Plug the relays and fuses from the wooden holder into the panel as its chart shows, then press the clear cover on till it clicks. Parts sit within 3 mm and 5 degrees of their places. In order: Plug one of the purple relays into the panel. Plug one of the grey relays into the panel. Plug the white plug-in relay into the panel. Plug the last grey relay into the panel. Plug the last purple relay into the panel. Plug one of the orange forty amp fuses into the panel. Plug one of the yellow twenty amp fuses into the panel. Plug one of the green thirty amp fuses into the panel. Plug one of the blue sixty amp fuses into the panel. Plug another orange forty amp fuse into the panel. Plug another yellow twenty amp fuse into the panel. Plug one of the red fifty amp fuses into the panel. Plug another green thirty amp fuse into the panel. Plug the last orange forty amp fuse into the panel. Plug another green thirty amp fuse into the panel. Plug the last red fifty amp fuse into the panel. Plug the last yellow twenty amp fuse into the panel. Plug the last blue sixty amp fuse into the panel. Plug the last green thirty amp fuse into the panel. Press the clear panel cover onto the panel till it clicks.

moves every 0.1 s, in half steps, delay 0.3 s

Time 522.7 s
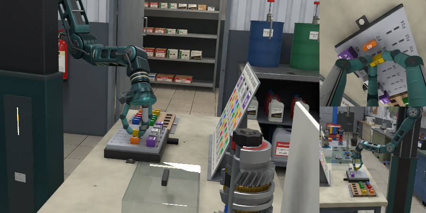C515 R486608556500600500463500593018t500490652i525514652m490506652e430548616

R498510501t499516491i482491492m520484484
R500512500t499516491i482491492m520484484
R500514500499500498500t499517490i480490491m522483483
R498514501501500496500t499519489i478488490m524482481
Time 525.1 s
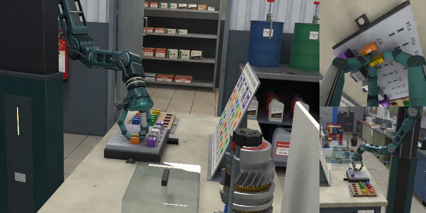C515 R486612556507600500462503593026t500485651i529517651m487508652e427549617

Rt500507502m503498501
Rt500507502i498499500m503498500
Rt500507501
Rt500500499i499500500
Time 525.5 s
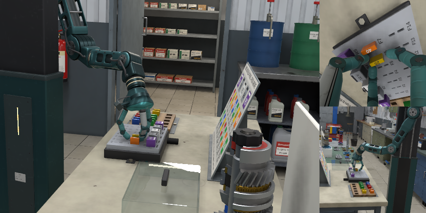C515 R486612556507600500462503592031t500484652i533519651m484509652e427549617

Rt500496498
Rt500492498m501499500
hold
Rt500497500
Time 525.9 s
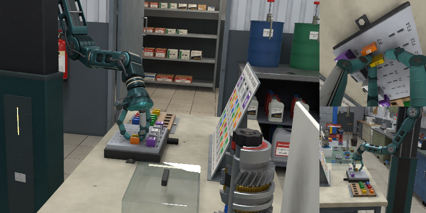C515 R486612556507600500462503593026t500488653i531518651m486508652e427549617

R500498500t500500501
R499492498t500503501
R500480500t500506501
R499464504t500504501
R501456516t500501500
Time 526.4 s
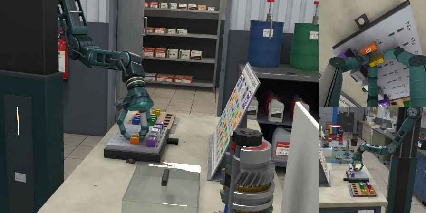C515 R486612556507600500462503593029t500483651i531518652m487508652e427549618

R507462544t500497500
R512472572501500502500i500500501m499500500
R514486592501500504500i501500501
R517496600501500504500t500499500
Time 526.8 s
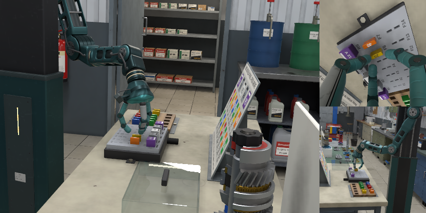C515 R486605558507600500462503593026t500488653i531518652m487508652e426550619

R518502604501500504500
R518502602501500504500
R516502602501500504500
R516500602501500504500
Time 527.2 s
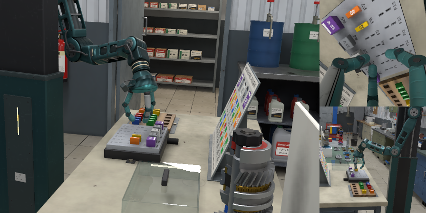C515 R489601576506600500462503593029t500485653i532518652m486508652e424553627

R516500604501500504500
R517502600501500504500
R515508594501500504500
R513518582
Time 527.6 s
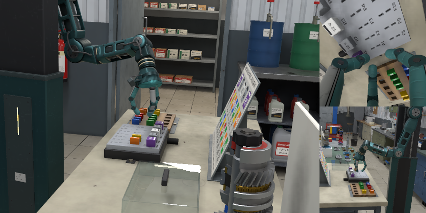C515 R492602598503600499462502593029t500484653i532518652m486508653e422554635

R510534560501500502500
R506546536501500502500
R504550518
R502548506
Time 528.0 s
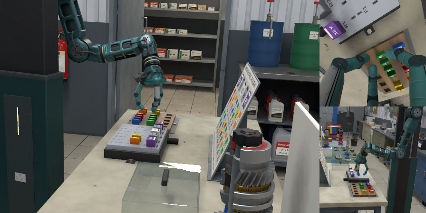C515 R495603618501600499462501593029t500484653i532518652m486508653e423554640

R500540500
R499530498
R499518498
R500510500
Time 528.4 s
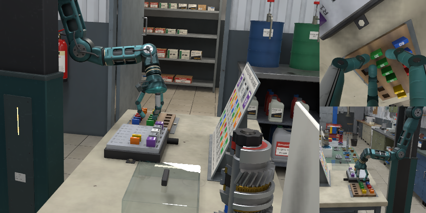C515 R496614623500600499462501593029t500484653i532518652m486508653e424554641

hold
hold
Rt500501500i499499500m501499500
R500502500t500505500i496498500m504497500
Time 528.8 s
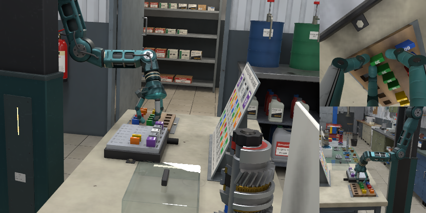C515 R496618623500600499462501593029t500484653i532518652m486508653e424554641

hold
Rt500505500i496498500m505497500
Rt500500499i496498500m500500499
Ri496497500m500500499
